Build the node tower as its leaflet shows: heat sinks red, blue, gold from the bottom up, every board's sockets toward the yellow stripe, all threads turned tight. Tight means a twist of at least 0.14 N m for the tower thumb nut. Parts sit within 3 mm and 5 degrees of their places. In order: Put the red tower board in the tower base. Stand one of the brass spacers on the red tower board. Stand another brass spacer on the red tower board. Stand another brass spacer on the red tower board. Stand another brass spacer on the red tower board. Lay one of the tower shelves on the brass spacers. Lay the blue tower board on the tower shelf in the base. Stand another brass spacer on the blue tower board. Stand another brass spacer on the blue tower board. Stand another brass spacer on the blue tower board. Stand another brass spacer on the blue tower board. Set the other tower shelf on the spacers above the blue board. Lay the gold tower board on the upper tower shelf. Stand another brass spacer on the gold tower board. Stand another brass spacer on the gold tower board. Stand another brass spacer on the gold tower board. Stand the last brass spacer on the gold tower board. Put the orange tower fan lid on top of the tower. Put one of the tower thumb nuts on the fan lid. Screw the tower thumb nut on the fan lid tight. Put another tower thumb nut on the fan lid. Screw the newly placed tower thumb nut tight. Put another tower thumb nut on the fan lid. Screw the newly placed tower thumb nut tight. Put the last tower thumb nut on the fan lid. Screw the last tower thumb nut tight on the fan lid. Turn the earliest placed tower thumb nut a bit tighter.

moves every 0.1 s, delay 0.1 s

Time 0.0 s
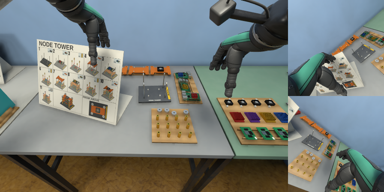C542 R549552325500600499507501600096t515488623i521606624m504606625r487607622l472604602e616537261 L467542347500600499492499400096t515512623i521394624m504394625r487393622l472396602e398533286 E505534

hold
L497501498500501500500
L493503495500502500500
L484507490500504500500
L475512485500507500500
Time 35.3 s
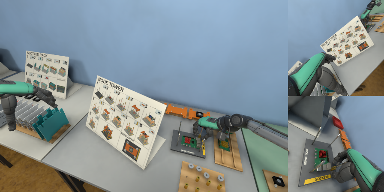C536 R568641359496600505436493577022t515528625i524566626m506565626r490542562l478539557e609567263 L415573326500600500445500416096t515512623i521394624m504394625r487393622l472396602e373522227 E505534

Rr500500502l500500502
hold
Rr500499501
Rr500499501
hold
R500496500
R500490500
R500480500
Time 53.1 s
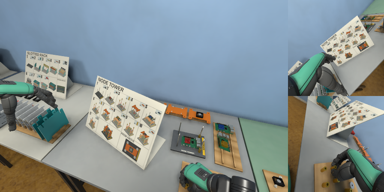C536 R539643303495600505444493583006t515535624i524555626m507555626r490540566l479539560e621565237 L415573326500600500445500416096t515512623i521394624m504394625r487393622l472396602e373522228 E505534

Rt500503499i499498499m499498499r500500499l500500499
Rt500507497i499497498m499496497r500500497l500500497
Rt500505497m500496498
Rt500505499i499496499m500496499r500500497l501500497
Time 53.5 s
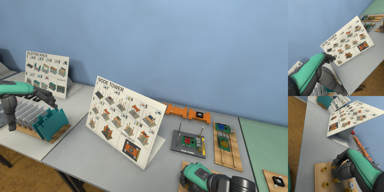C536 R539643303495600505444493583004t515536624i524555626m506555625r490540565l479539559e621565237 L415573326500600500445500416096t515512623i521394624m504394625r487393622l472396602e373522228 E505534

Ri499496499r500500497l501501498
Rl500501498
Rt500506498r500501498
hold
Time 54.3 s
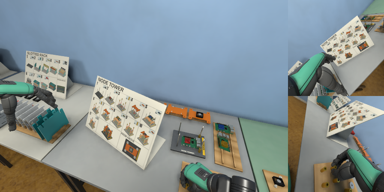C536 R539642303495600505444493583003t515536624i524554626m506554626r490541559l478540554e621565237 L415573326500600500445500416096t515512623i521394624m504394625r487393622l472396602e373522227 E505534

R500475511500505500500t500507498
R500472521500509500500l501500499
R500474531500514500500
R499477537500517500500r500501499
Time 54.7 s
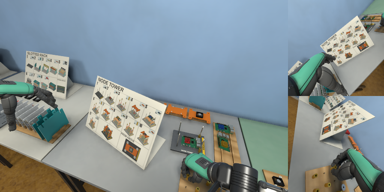C536 R539632309495600505453493588003t515536624i524554626m506554626r490541559l478540553e622563238 L415573326500600500445500416096t515512623i521394624m504394625r487393622l472396602e373522228 E505534

R500478539500519499500l500501499
R500477539500519499500i499496498m500496498
R500477539501518500500t500508498
R500478538501518500500r500500499e482509529
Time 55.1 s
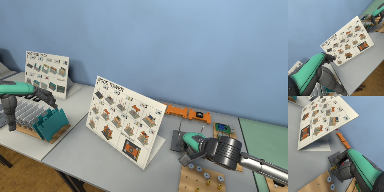C536 R539623325498600505478494597003t515536624i524554626m506554625r490542558l478541552e616569248 L415573326500600500445500416096t515512623i521394624m504394625r487393622l472396602e373522227 E505534

R500478538501518499500
R499479537501518499500
R499481534501516500500
R500489525501512500500
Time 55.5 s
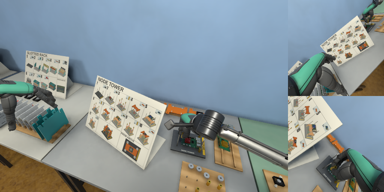C537 R539614342500600507504493600003t515536624i524554625m506554625r490542557l478541552e608572260 L415573326500600500445500416096t515512623i521394624m504394625r487393622l472396602e373522227 E505534

R500500513501507499500
R500505505
hold
hold
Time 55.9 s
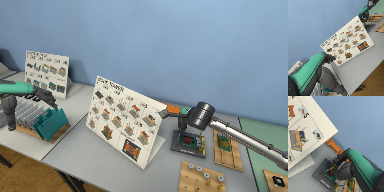C537 R539613347501600507513493599003t515536624i524554625m506554625r490542557l478541552e602574265 L415573326500600500445500416096t515512623i521394624m504394625r487393622l472396602e373522227 E505534

hold
R499503501499500499500
R499505501497500497500
R498506501497500497500
R498506501497500497500
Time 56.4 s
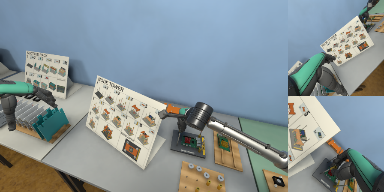C536 R539614348503600506513494599003t515536624i524554625m506554625r490542557l478541552e601574266 L415573326500600500445500416096t515512623i521394624m504394625r487393622l472396602e373522227 E505534

R499504501
hold
hold
hold
R501502500
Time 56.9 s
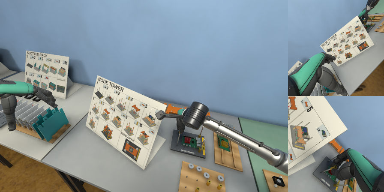C536 R538616348506600503513496599003t515536624i524554625m506554625r490542557l478541552e599575268 L415573326500600500445500416096t515512623i521394624m504394625r487393622l472396602e373522227 E505534

R501505500
R500507500
R500506500
hold
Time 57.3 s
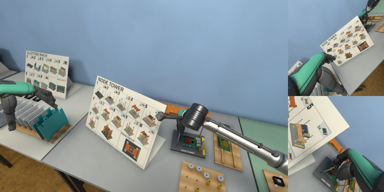C536 R538618348506600503513496599003t515536624i524554625m506553625r490542557l478541552e599575267 L415573326500600500445500416096t515512623i521394624m504394625r487393622l472396602e373522228 E505534

R500502500
hold
hold
R500505500
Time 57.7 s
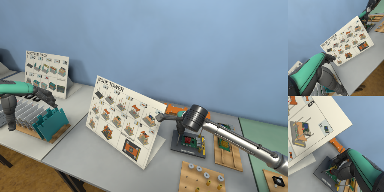C537 R538619348506600503513496599003t515536624i524554625m506553625r490542557l478541552e599575267 L415573326500600500445500416096t515512623i521394624m504394625r487393622l472396602e373522227 E505534

R500512500
R500520500
R501525500e498504498
R501528500
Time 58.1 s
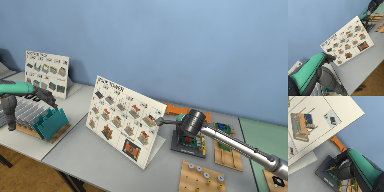C536 R538625348506600503513497599003t515536624i524554625m506553625r490542557l478541552e598577266 L415573326500600500445500416096t515512623i521394624m504394625r487393622l472396602e373522227 E505534

R501529501
R501528500
R501524500
R501518500
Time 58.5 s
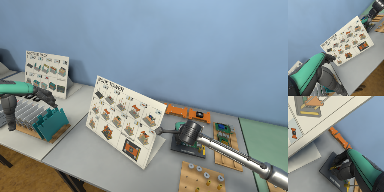C536 R538637348506600503513497599003t515536624i524554625m506553625r490542557l478541552e597580265 L415573326500600500445500416096t515512623i521394624m504394625r487393622l472396602e373522228 E505534

R500512501
hold
R501502500
R501500500
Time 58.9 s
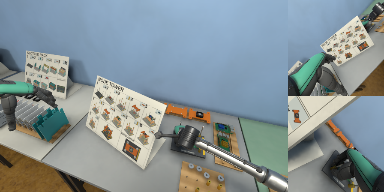C536 R538642348506600503513496599003t515536624i524554625m506553625r490542557l478541552e595582264 L415573326500600500445500416096t515512623i521394624m504394625r487393622l472396602e373522228 E505534

hold
Rt501506498i499497499m500498499
Rt500502500i500499500m500499500
Rt500499500i500501500m500501500
Ri500501500m500501500
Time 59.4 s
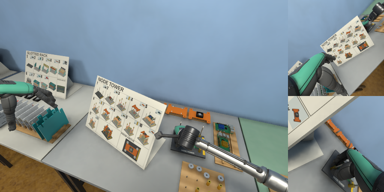C536 R538642348506600503513496599004t515535625i524554625m506553625r490542557l478541552e596582264 L415573326500600500445500416096t515512623i521394624m504394625r487393622l472396602e373522227 E505534

Rt500499500i500502500m500502500
Rt500498500i500503500m500503500
Rt500495500i500507500m500508500r500500501l500499501
Rt500492500i500510500m500510500r500500503l500499504
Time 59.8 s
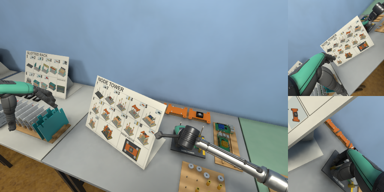C536 R538642348506600503513496599008t515533625i524556626m506556625r490542557l478541552e596582264 L415573326500600500445500416096t515512623i521394624m504394625r487393622l472396602e373522227 E505534

Rt500495500m500508500r500499504
Rt500499500i499504500r500500504
Rr500500503l500500502
Rr500500502
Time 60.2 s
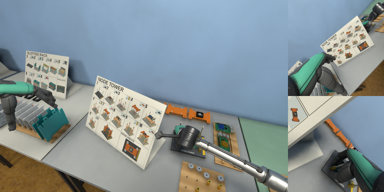C536 R538642348506600503513496599024t515527625i524566625m506565625r490541561l478540556e596582264 L415573326500600500445500416096t515512623i521394624m504394625r487393622l472396602e373522227 E505534

Rr500500502l501500502
hold
Rr500500502
Rr500499501l500499501
R500499500r500499501
R500493500
R500485500r500499501
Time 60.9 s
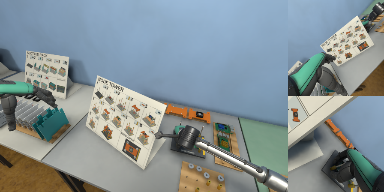C536 R538642348506600503513496599023t515528625i523566625m506566625r490541565l478539559e596582264 L415573326500600500445500416096t515512623i521394624m504394625r487393622l472396602e373522227 E505534

R500473500
R500463499e508487506
R500456500
R500456497500499500500
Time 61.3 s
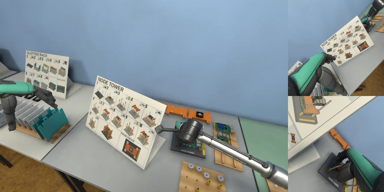C537 R538633348506600503513496599023t515528625i523566625m506566625r490540566l478539559e598579265 L415573326500600500445500416096t515512623i521394624m504394625r487393622l472396602e373522227 E505534

R503466482500495500500
R507480466500490501500
R509496454500487502500
R511508449500485502500
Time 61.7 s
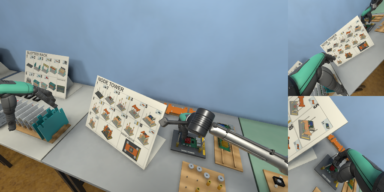C537 R540617341505600504506496600023t515528625i523566625m506566625r490540566l478539559e605573262 L415573326500600500445500416096t515512623i521394624m504394625r487393622l472396602e373522227 E505534

R511518448500485501500e532481458
R510523450500485501500e528478459
R509524451500486502500e523477461
R509524452500486502500e519476463
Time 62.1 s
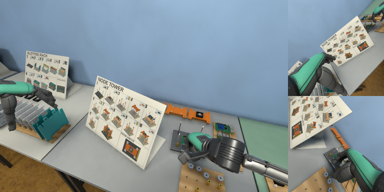C536 R544623319502600506484494599023t515528625i523566625m506566625r490540566l478539559e618566245 L415573326500600500445500416096t515512623i521394624m504394625r487393622l472396602e373522228 E505534

R508523456501487501500e515477469
R507522464501489501500
R505519478500494501500
R502515491
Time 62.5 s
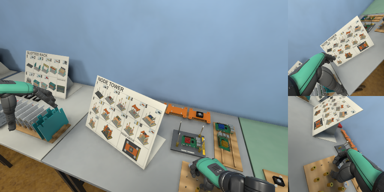C537 R547631302499600507468493594023t515528625i523566625m506566625r490540566l478539559e625557232 L415572326500600500445500416096t515512623i521394624m504394625r487393622l472396602e373522228 E505534

R500509499
R500503501
hold
hold
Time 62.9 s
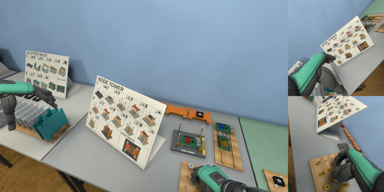C537 R548636299498600507465493593023t515528625i523566625m506566625r490540566l478539559e625557230 L415572326500600500445500416096t515512623i521394624m504394625r487393622l472396602e373522227 E505534

hold
R500500500
hold
R500500501
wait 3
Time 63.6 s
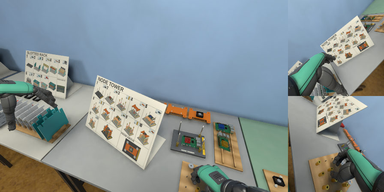C537 R548636299498600507465493593023t515528625i523566625m506566625r490540566l478539559e625557230 L415572326500600500445500416096t515512623i521394624m504394625r487393622l472396602e373522227 E505534

R500503500499499501500
R500507500
R501511500499500501500
R501513500498500501500
R500511500
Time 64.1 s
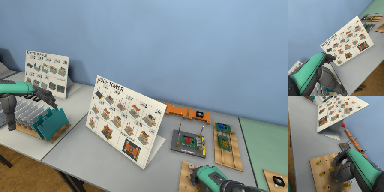C537 R548639299497600506465493593023t515528625i523566625m506566625r490540566l478539559e625558231 L415572326500600500445500416096t515512623i521394624m504394625r487393622l472396602e373522227 E505534

R500508500
R500504500
hold
hold
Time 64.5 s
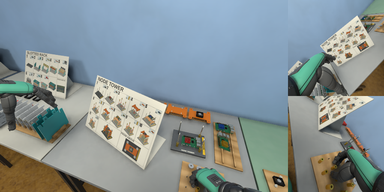C537 R548643299496600504464494593023t515528625i523566625m506566625r490540566l478539559e624560231 L415572326500600500445500416096t515512623i521394624m504394625r487393622l472396602e373522227 E505534

Rt500504500i500497500m500497500
Rt500507500i500495500m500495500
Ri500495500m500495500
Rt500506500i500494500m500495500
Rt500506500i500495500m500495500
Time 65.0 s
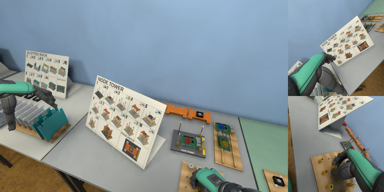C537 R548643299496600504464494593012t515534625i523561626m506561625r490540566l478539559e624560231 L415572326500600500445500416096t515512623i521394624m504394625r487393622l472396602e373522227 E505534

Rt500506500i500494500m500495500
Rt500501500i500494500
Rt500505498i500498499m500498499l501500500
Rt501510496i499497498m500497498r500500497l501500498
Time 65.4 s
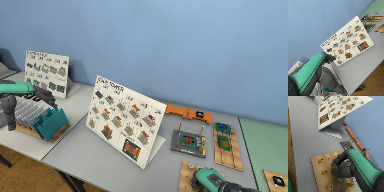C537 R548643299496600504464494593005t515537626i524556626m506557626r490540566l478539559e624560231 L415572326500600500445500416096t515512623i521394624m504394625r487393622l472396602e373522227 E505534

hold
Rt501510497i499495498m500495498r500500497l501500497
Rt501508498r500500497
Rr500500497l500500498
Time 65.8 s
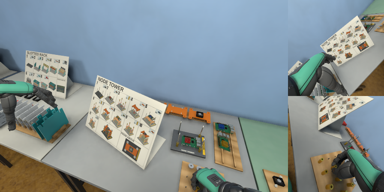C537 R548643299496600504464494593003t515539624i524556625m507557626r490540563l479539557e624560231 L415572326500600500445500416096t515512623i521394624m504394625r487393622l472396602e373522227 E505534

Rm499495498r500500497l500500498
hold
Rt502509497r500501498l500501498
R500499500
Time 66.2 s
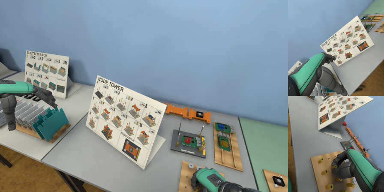C537 R548643299496600504464494593003t515539625i524556625m506557626r490540560l479539554e624560231 L415572326500600500445500416096t515512623i521394624m504394625r487393622l472396602e373522227 E505534

R500494500
R500487501r500501499l500501499
R500480508
R499475518
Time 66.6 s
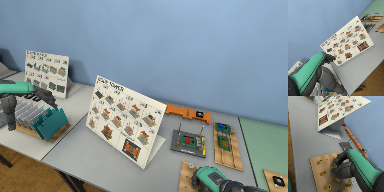C537 R548639299496600504464494593002t515539625i524556625m506556625r490541559l478541553e624559231 L415572326500600500445500416096t515512623i521394624m504394625r487393622l472396602e373522227 E505534

R498475532500501500500r499501499
R496478543
R496481549
R496481550501500500500e489509530
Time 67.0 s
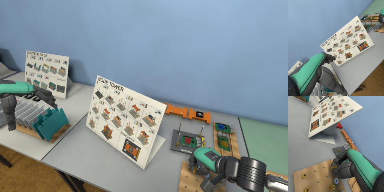C537 R547629314496600505465494594002t515539625i524556625m506556625r490542558l478541552e623560237 L415572326500600500445500416096t515512623i521394624m504394625r487393622l472396602e373522227 E505534

R497481549
R497480548501501499500
R496481548
R496481548
